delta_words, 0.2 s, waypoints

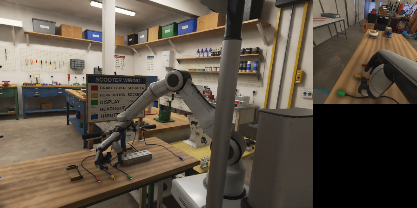R -204 487 865, 27 88 -39, -86 4 -51, 11, tips 24 43 155, 25 90 156, 9 62 105, -14 57 94, -30 55 85. Camera 522, 1 16 99, 100 -5 0

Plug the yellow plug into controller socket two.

R right 1 down 3 near 3 tipleft 1 open 1t500499500i500500501m500500499r500501499l500501499
